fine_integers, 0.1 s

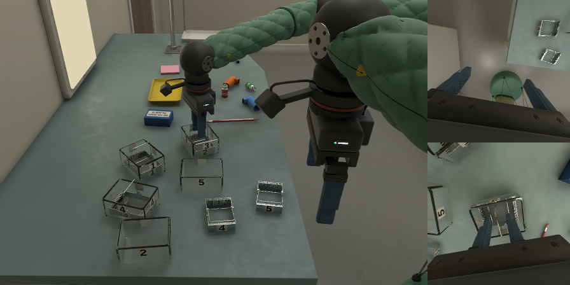R 882 -187 64, 0 0 -100, 50 -87 0, 31. L 640 276 280, 0 0 -100, 0 -100 0, 110. Camera 744 686 615, 9 -82 -56, -99 -11 0
88192,-18708,6426,-30349,-8112,-5,3050,64016,27630,27972,31412,21,-45,11000

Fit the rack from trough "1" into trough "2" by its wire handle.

88193,-18647,7125,-30343,-8111,-25,3050,64005,27633,27981,31421,21,-27,11000
